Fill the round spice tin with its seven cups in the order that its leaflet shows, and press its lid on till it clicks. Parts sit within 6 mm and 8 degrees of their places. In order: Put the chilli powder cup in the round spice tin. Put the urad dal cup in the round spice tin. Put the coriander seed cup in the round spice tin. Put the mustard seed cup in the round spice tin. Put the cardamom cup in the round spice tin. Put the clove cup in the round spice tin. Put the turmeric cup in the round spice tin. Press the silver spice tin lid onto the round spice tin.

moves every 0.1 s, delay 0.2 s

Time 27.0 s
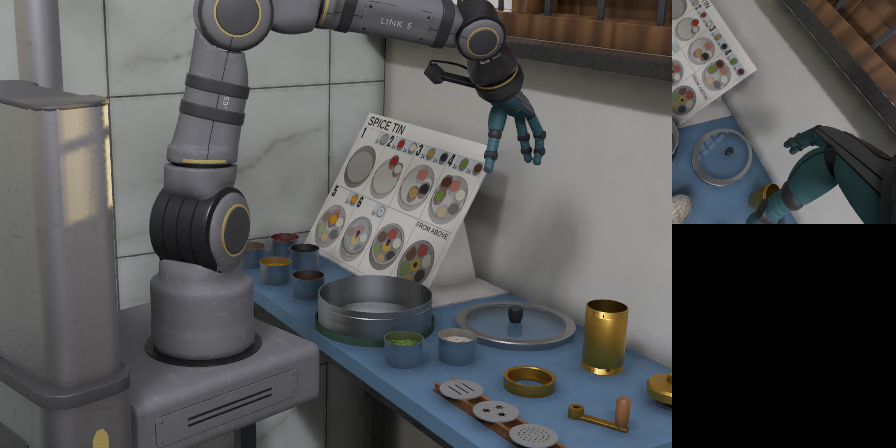C515 R560571593500600500572500569081t513490603i518589604m503590605e467518555

hold
R501500500m500499500
Ri498500500m500484499
Ri496500500m500463488
Ri496500500m501453468
Ri497500500m502464463
Rm501484473
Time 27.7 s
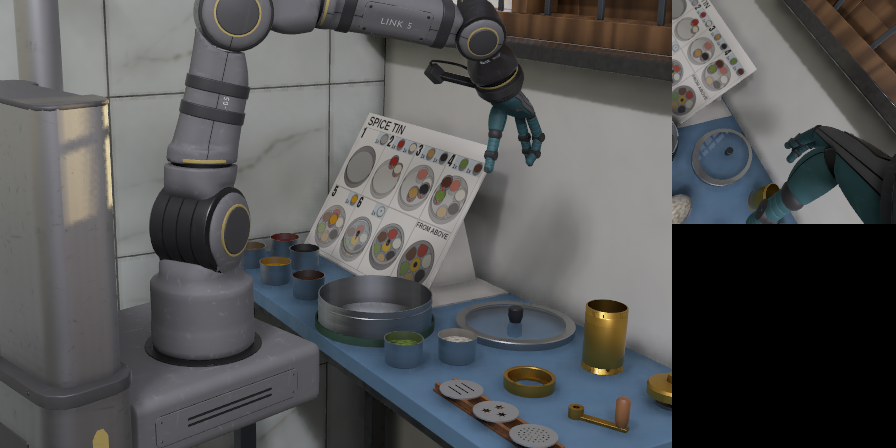C515 R560571593500600500573500569073t513490603i515589604m503562599e467518556

Rm501496488
Rm500499494
Rm500500496
Rm500500497 B499505503
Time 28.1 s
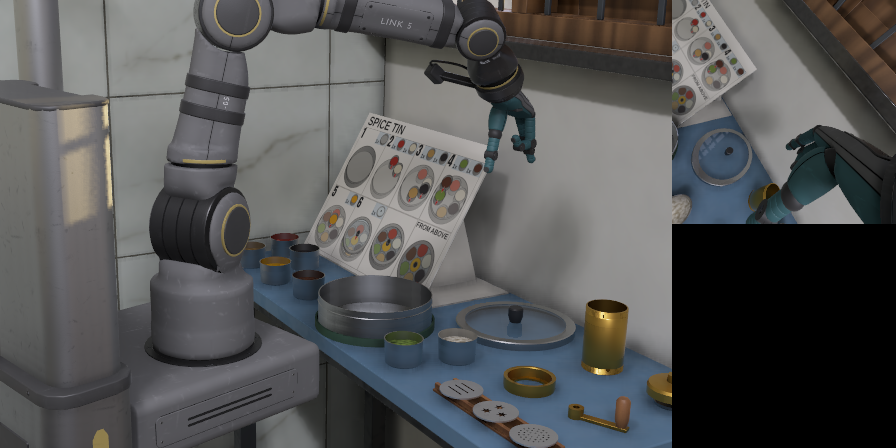C515 R560571593500600500573500569061t513490603i513589604m505537566e467518556

B497516511
B494531521
B492545530
R497499502 B490554536
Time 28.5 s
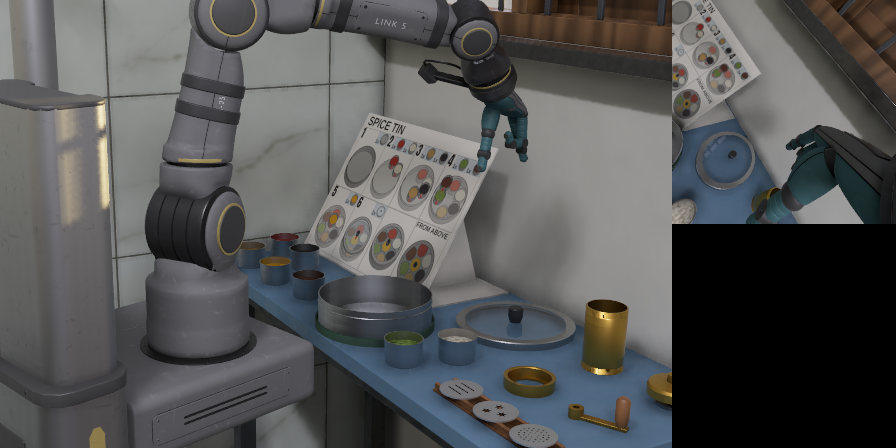C515 R556571598500600500571500570061t513489603i513589604m505537563e464518557

B489556538
B489554536
B491546531
B494534523
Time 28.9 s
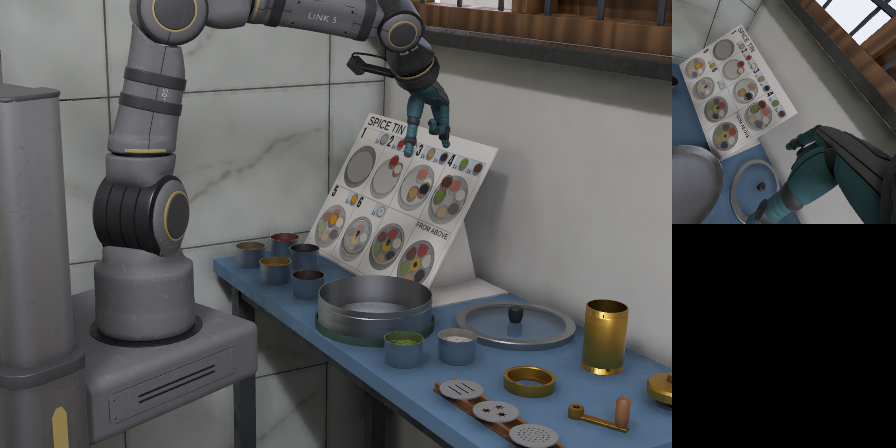C515 R526571625500600500562500578061t513489603i513589604m505537562e440518574

B497519513
hold
hold
hold
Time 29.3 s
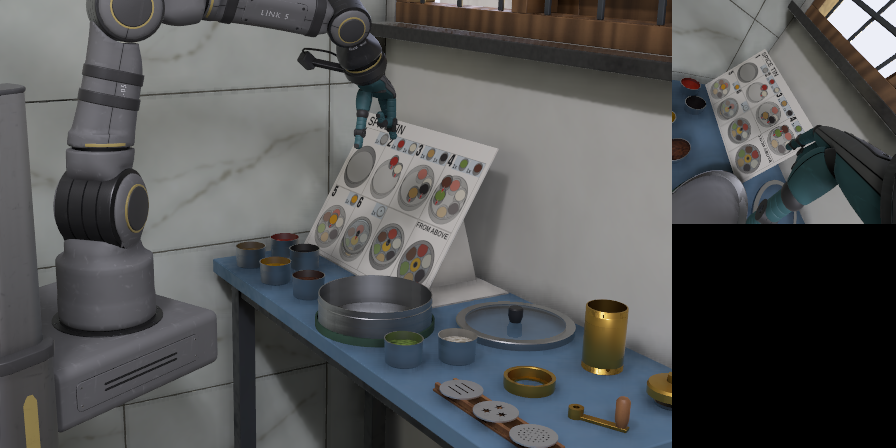C515 R514571634500600500559500581061t513489603i513589604m505537562e430518580

hold
hold
hold
R500499501
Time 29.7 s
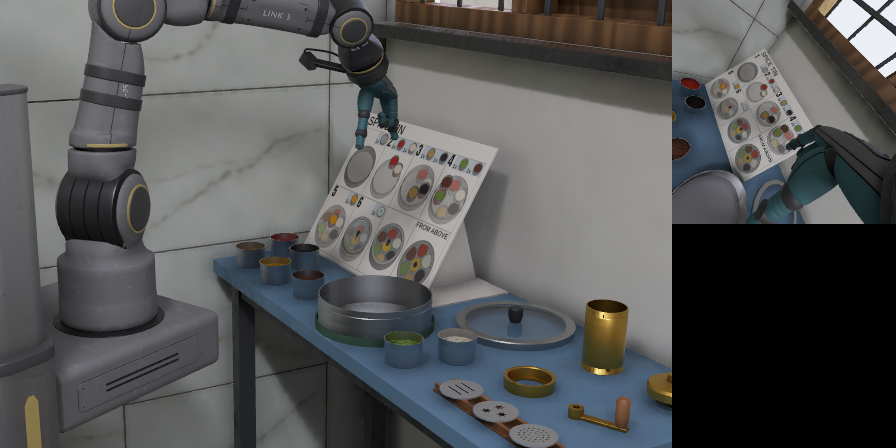C515 R515571634500600500559500581061t513489603i513589604m505537562e430518580

R498494505t500503501i500497501
R495488513t500508502i500493502m500500498
R487484531500499500500t500502501i500498501m500500499
R478484549500497500500t500498499i500502499m500500501
R469488566500494500500t500496499m500500501
R465492574500491500500
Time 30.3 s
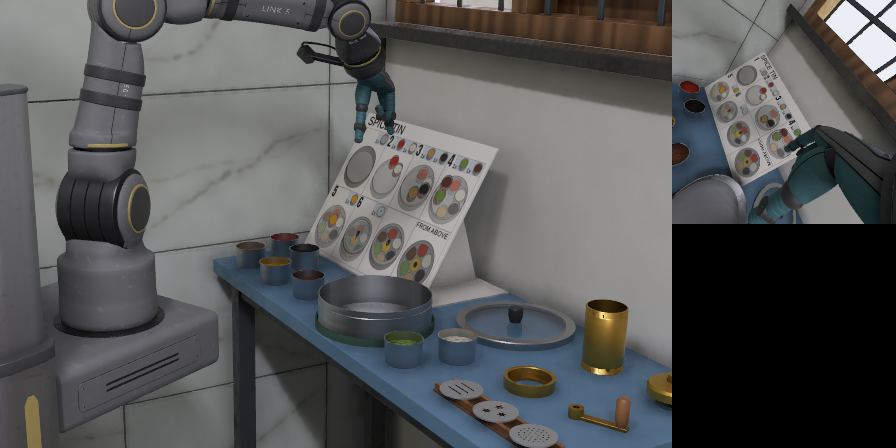C515 R513568637500600500559500581053t513494605i513584605m505537561e430518580

R463496579500491500500
R463499580500491500500
R462500581501492500500
R462500580501492500500
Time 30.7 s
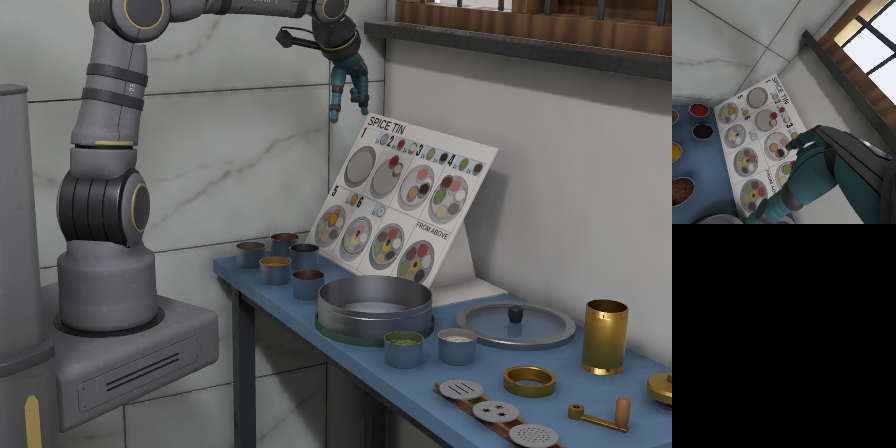C515 R501564663500600499551501586059t513490604i513588604m505537562e430521592

R462501580501492500500
R462503579501492500500
R463510578501491500500
R465519576501491500500
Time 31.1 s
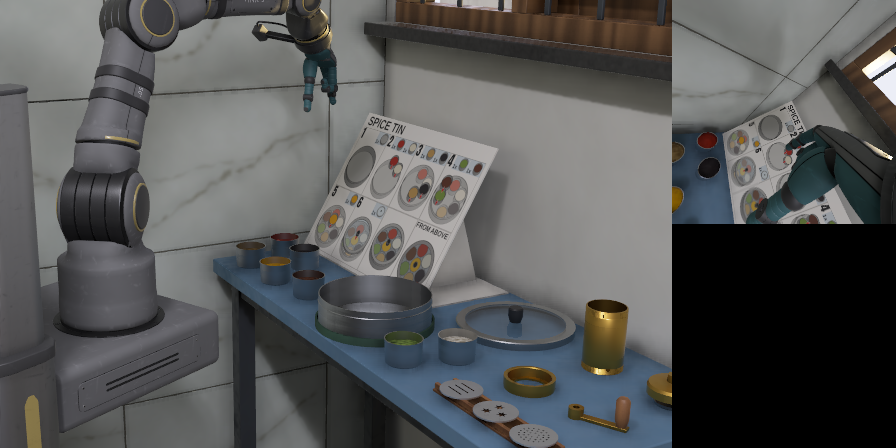C515 R489564689500600499543501590059t513490604i513588604m505537562e431528607

R468536568501492501500
R474553557
R481568541501497501500e495533527
R488578527
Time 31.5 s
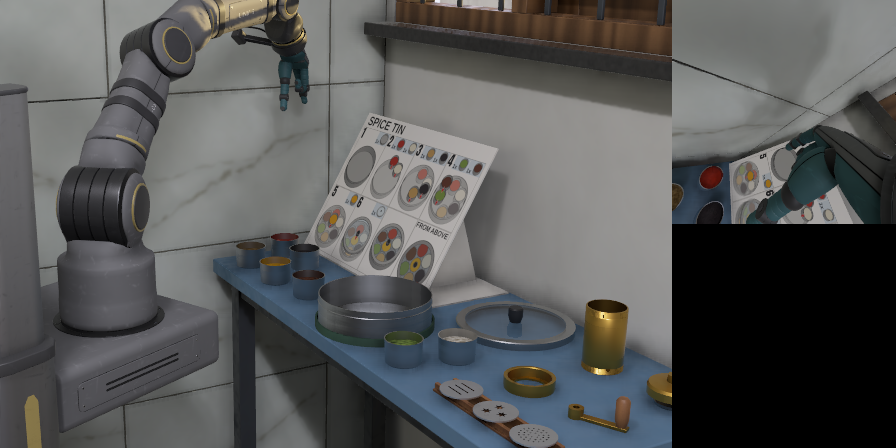C515 R477572714500600499535501594059t513490604i513588604m505537562e434543622

R495584514
R499586505
R501583500
R501577498
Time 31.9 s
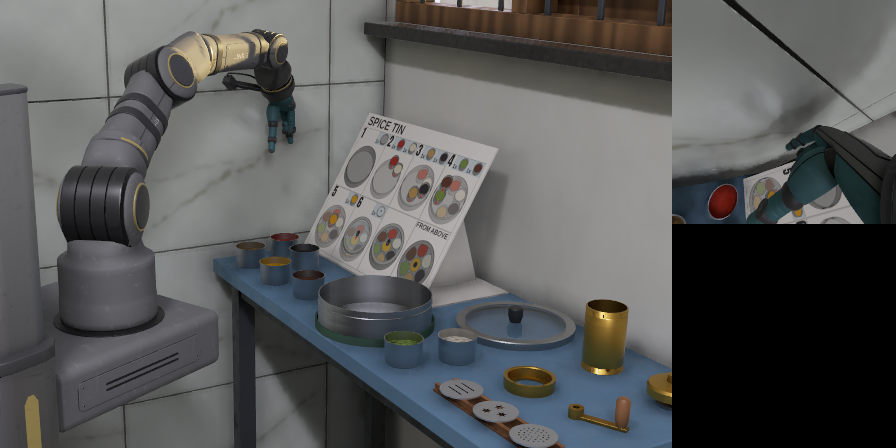C515 R472597723499600499533501594059t513490604i513588604m505537562e431549628

R501563498
R501549499
R501532499
R501519499
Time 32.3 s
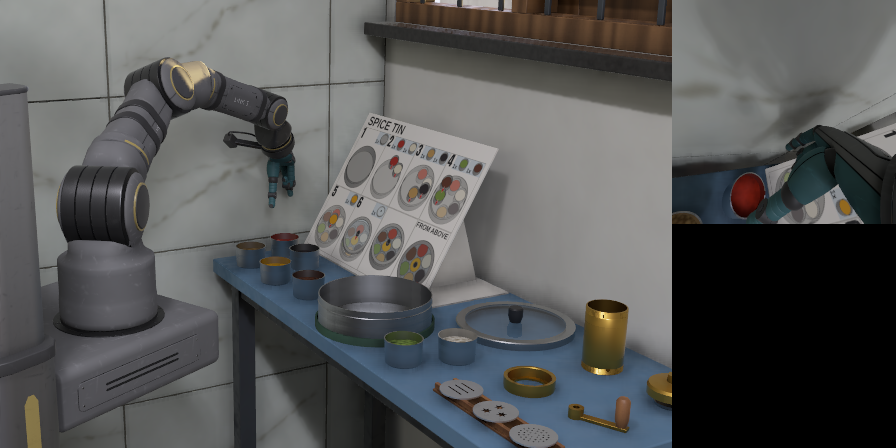C515 R472621723499600500533500594059t513490604i513588604m505537562e432555630

R501509499
hold
hold
hold
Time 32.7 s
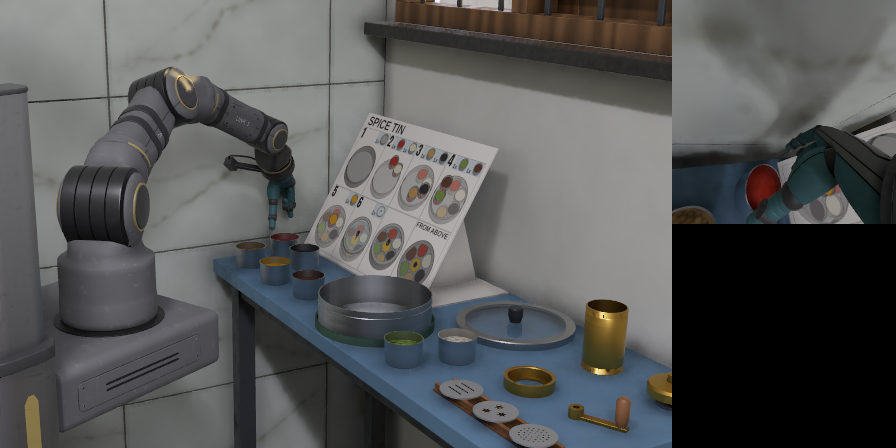C515 R473628723500600500533500594059t513490604i513588604m505537562e432556631

hold
hold
hold
R501498499
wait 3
R503507496500500499500
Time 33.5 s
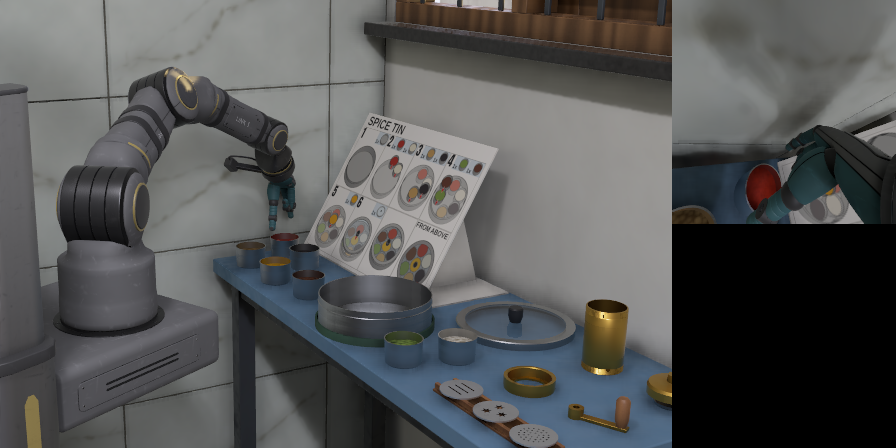C515 R473628723500600500533500594059t513490604i513588604m505537562e432556631

R505515493
R505521493
R504521495
R502515497
hold
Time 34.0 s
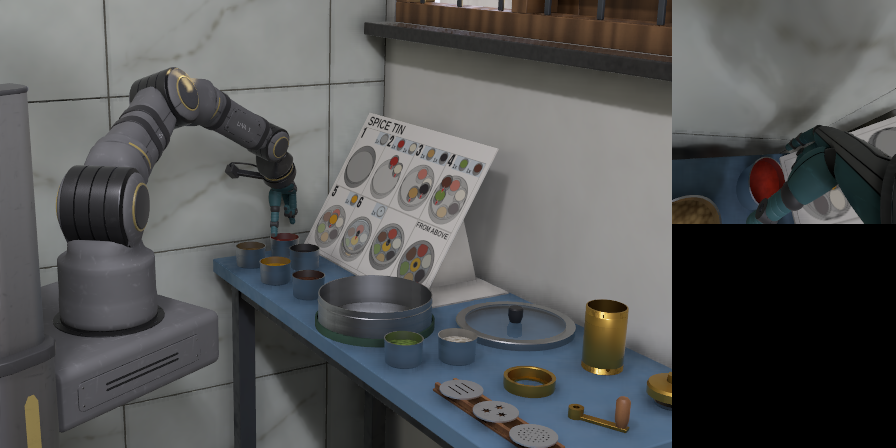C515 R474632721500600500533500594059t513490604i513588604m505537562e433557631

hold
hold
hold
Rt500505501i500489501
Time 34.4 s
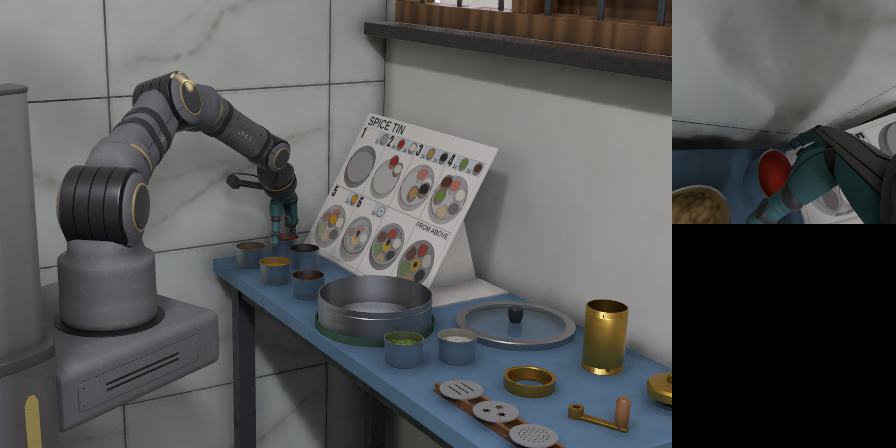C515 R474635721500600500533500594059t513490604i513588604m505537562e434558631

Rt500510501i500484501
Rt500513501i500485501
Rt500512500i500493500
Rt500510499i500495500
Rt500501500i500494500
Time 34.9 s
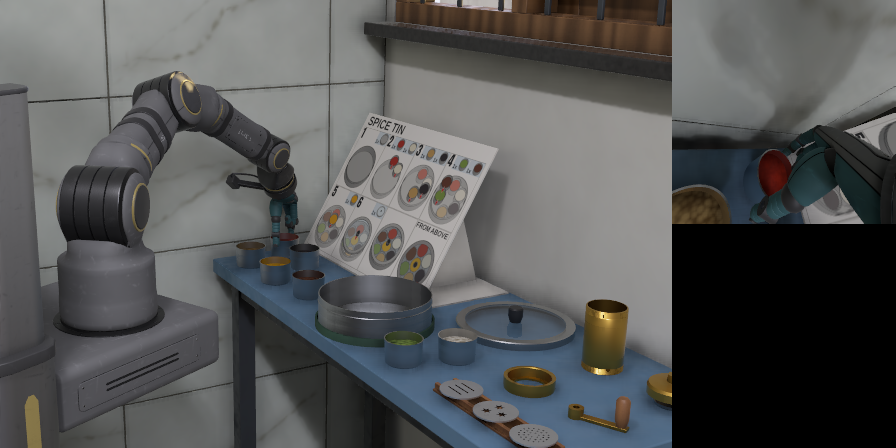C515 R474635721501600500533500594043t513500605i513574605m505537562e434558631

Rt500504501i500490500m500500498
Rt500508500i501487499m500500497
Rt500510500
Rt501512500m500500497
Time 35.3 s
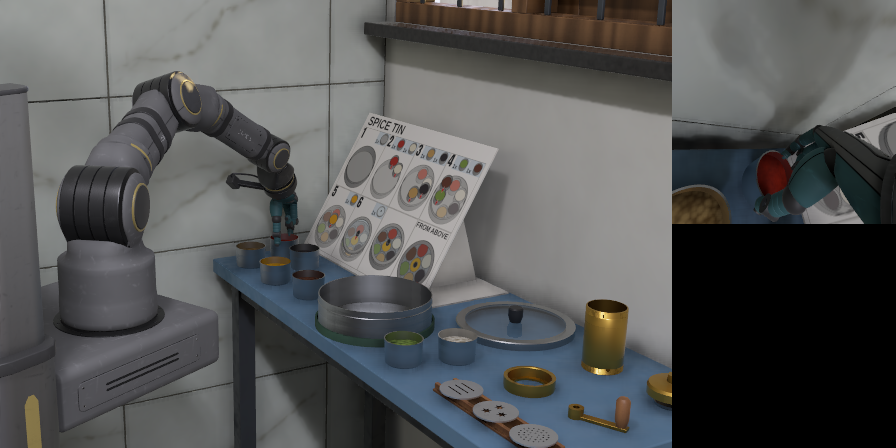C515 R474635721501600500533500594036t513504605i513569605m505537562e434558631

Ri500490499
Rm500500497
hold
hold
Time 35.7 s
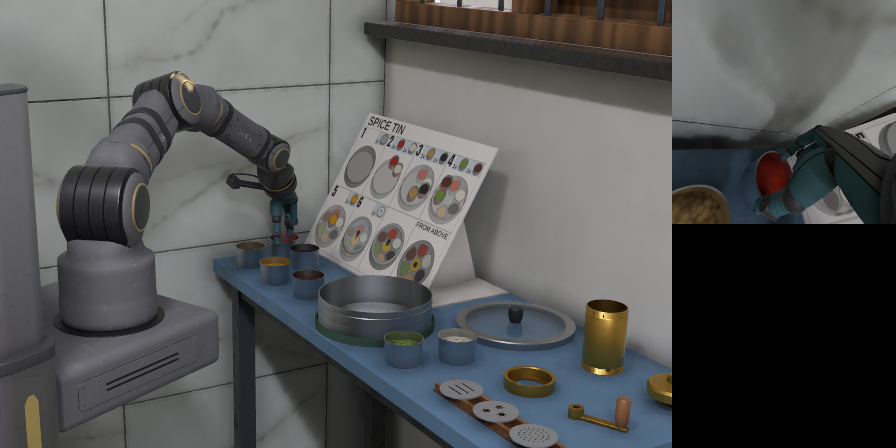C515 R474635721501600500533500594036t513504605i513568605m505537558e434558631

R501491500t500512500m500500498
R501480499
R503461496
R507448488500499500500m500500498
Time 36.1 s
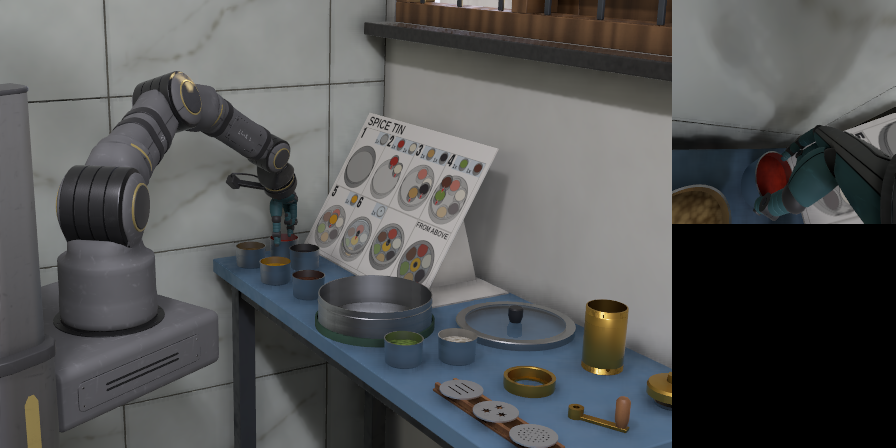C515 R474635721500600500533500594035t513504605i512568605m505537556e434558631

R518449471500494500500e506462476
R530461452500488500500e519458467
R539477438500484501500
R543489430500482501500
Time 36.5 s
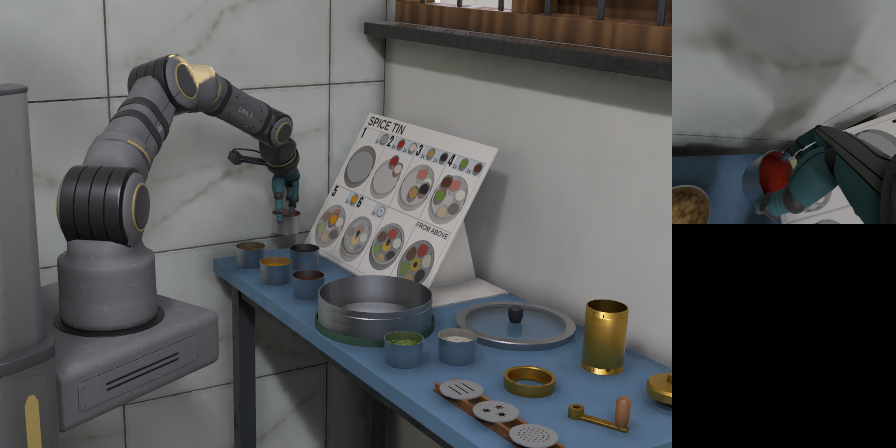C515 R477620716501600500530500595035t513505605i512568605m505537553e435546624

R545495427500482501500
R545498426500481500500
R545499426500481500500
R545500426499481500500
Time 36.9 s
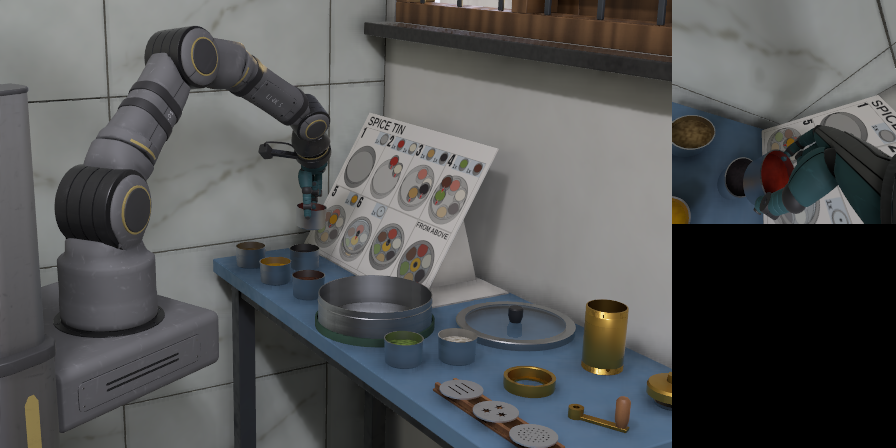C515 R491616694500600500511500599035t513505605i512568605m505537553e447536611

R546501426499482501500e526500475
R546500426500482501500
R546501426500482501500
R545500427500482500500
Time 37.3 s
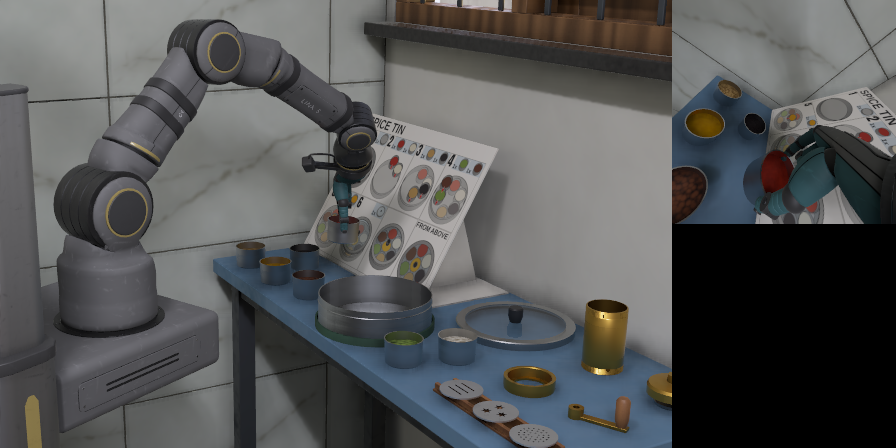C515 R506616670500600500491500600035t513505605i512568605m505537553e456535601

R543502430499481500500
R539503436499481500500
R531507449500486501500t499511499m500501499
R523510462
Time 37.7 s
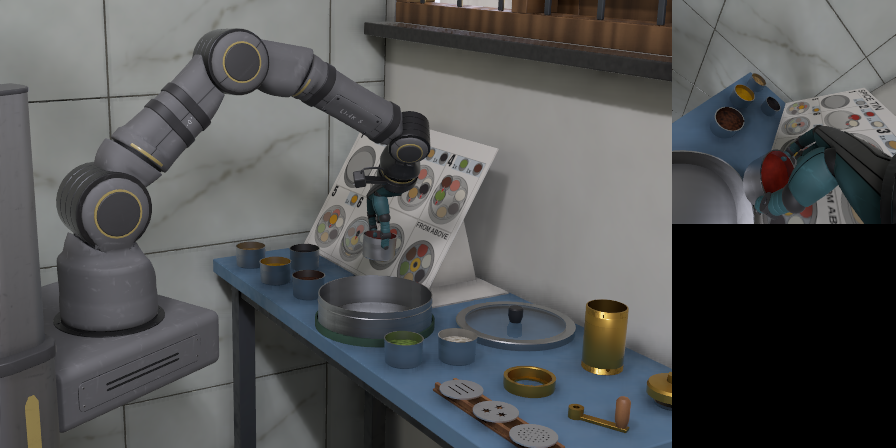C515 R520616647500600500470500595035t513505605i512568605m505537553e466540595

R513510477
R507507489
R502504496
hold
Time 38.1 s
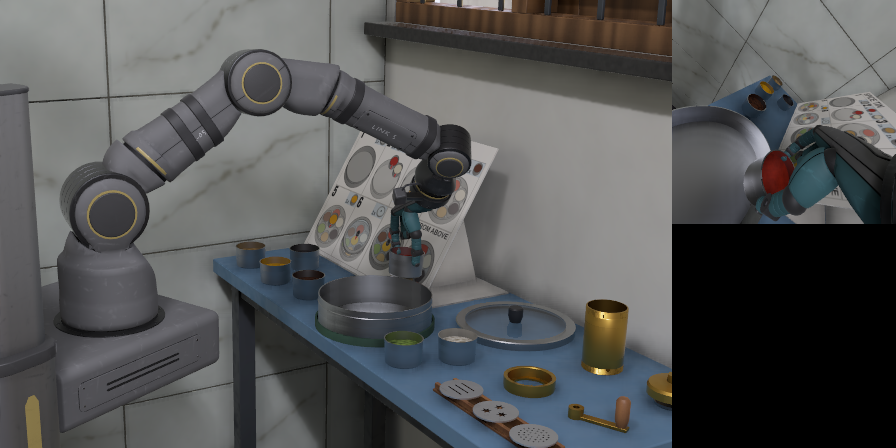C515 R527618635500600501461499592035t512505604i512568605m505538552e470544592

hold
hold
hold
hold
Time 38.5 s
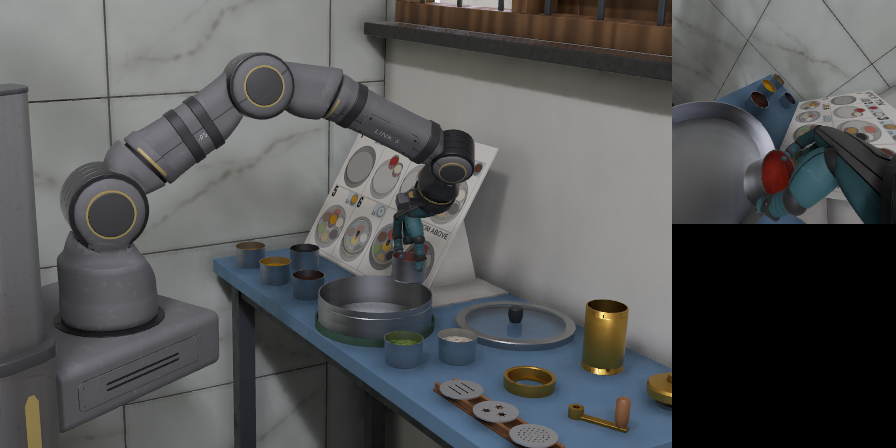C515 R528619634500600500461499592035t512505604i512568605m505538552e471545591

hold
R500500501
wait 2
R498508502502500496500
R496516503503500493500
R496524503503500493500t501511500
R499528502
R500527501
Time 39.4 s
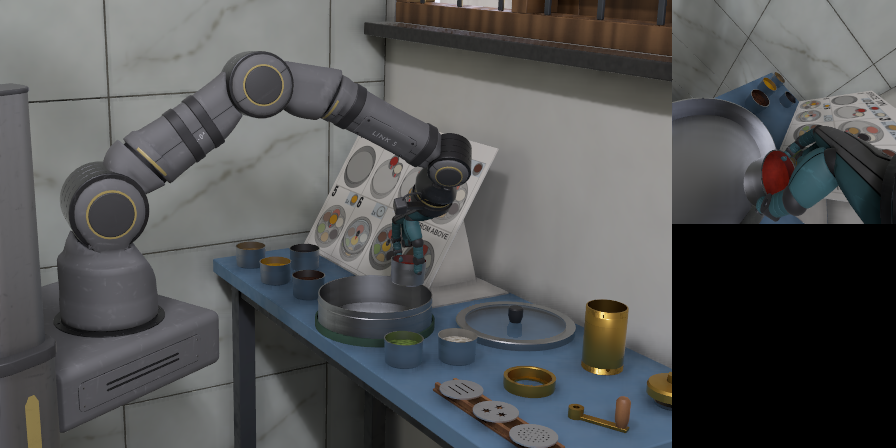C515 R528622635503600502461499592035t512505604i512568605m505538552e470544591

R501523501
R501518500
R501514500
R501509500
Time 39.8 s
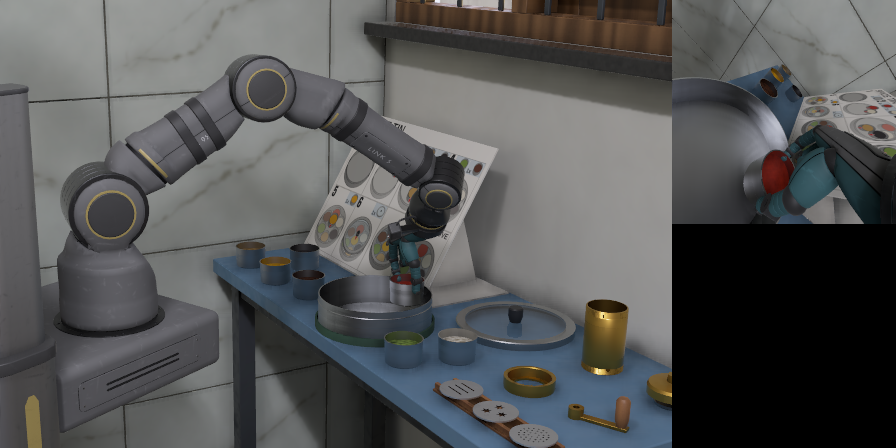C515 R527631635506600504461499592035t512505604i512568605m505538552e472547592

hold
R500501500
hold
hold
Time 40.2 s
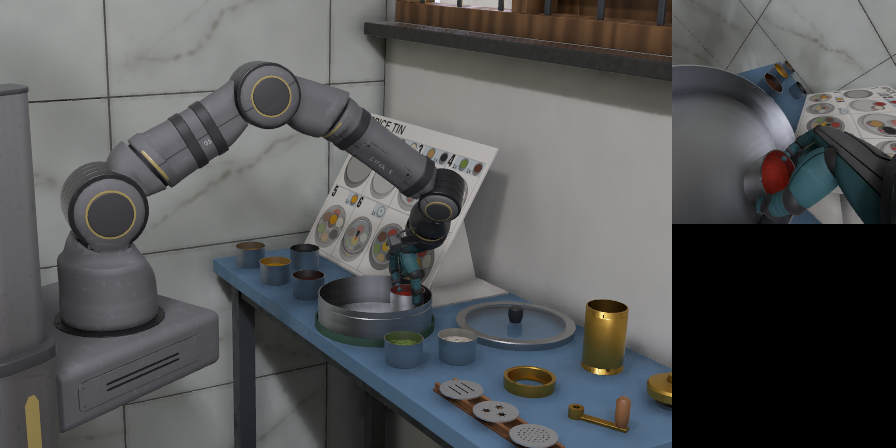C515 R528634635506600504461499592035t512505604i512568605m505538552e473548592

R500499500t501505500i501495500
R500498500t500499500i500499500
Ri500501500
R500496500t500499500i500502500
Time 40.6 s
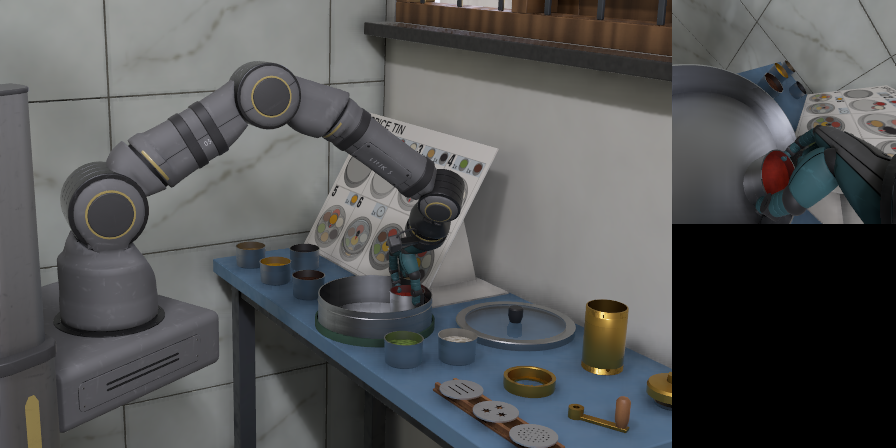C515 R528634635506600504461499592035t512505604i512568605m505538552e473548592

R500490500t500498500i500502500
R501481498500501500500t500497500i500503500
R510472490500507500500t500492500i500511500m500499504
R521468478500515501500t500490499i500513500m500498506
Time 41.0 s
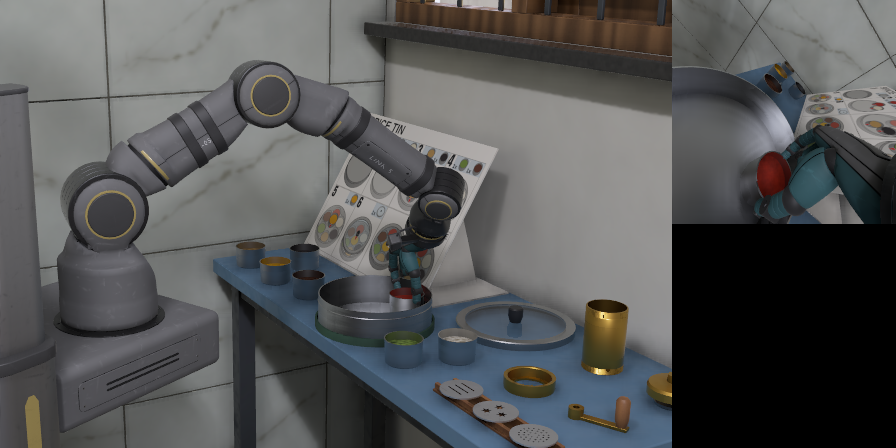C515 R528633635506600504461499592039t512503604i513570605m505538552e473547592

R534474463500530502500t500494500i500511500m500499507e497490488
R542484449501543504500m500500505
R539493435501552504500m500501504
R530498426500555504500t501501500
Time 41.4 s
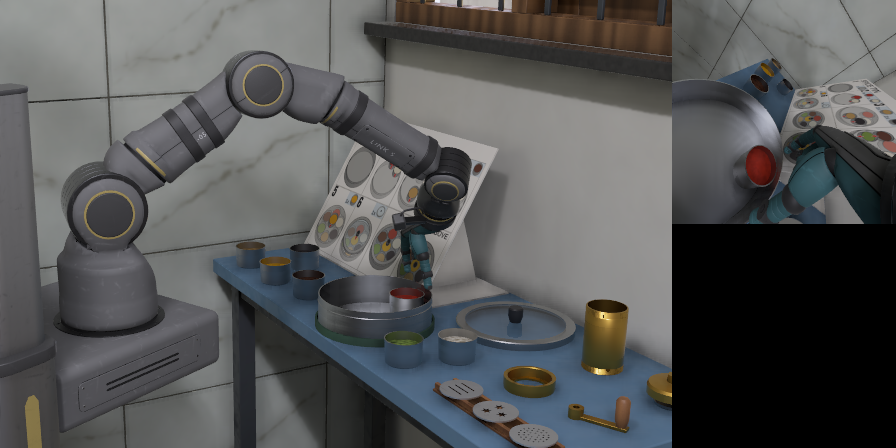C515 R533624630506600503475499597054t512493604i512584605m505536558e471543589

R516502427500554504500m500500502
R506506435500550504500
R500512450500535502500
R498517464499519501500
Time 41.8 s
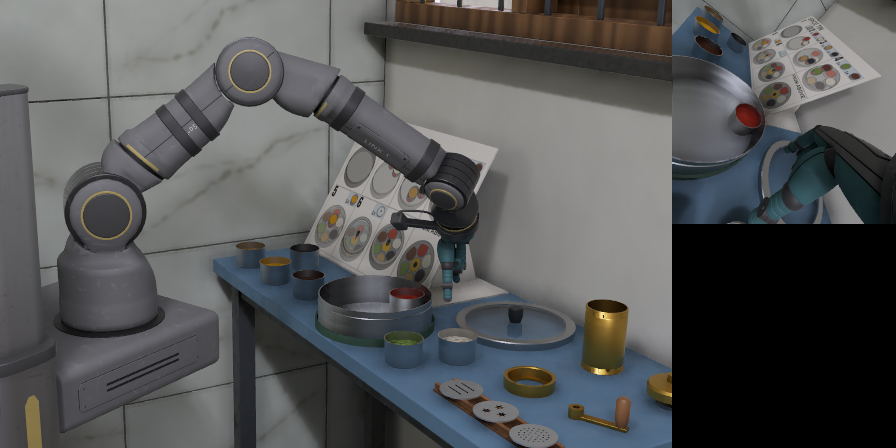C515 R544623608502600501534499594053t512494604i512583606m505537562e469538583

R499516479499507500500
R500512490
R500506497
hold
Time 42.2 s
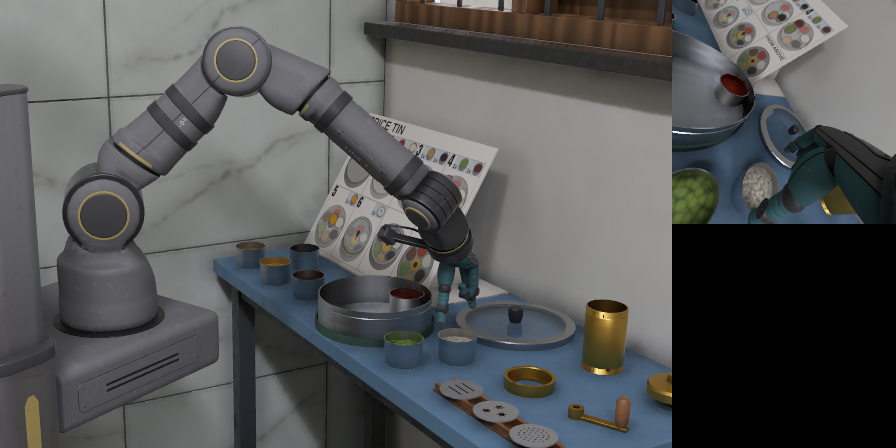C515 R544628593500600500561500579053t513494604i512583606m505536562e467536579

R500501500
hold
hold
hold
R500506501t500507501i500497500
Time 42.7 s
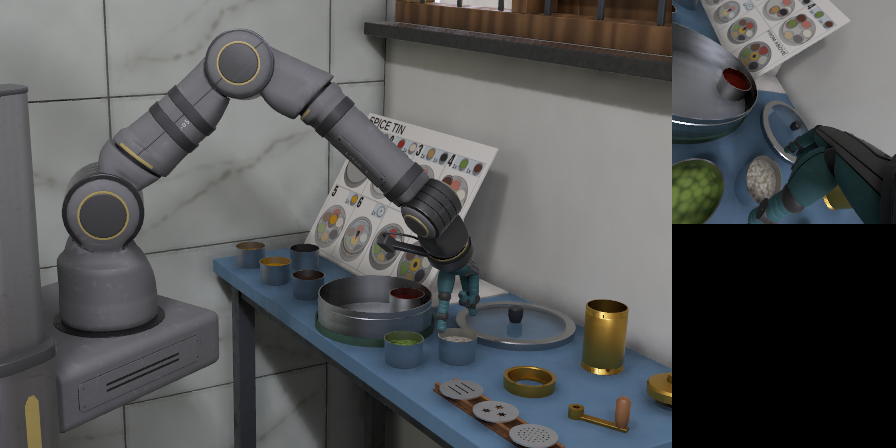C515 R544629593500600500561500579053t513494604i512583606m505536562e467536579

R500511502t500512501i500491500
R500515503t500512500i500491499
R500514503t500509500
R500510502t500502499i500494499
Rt500503500i500496500
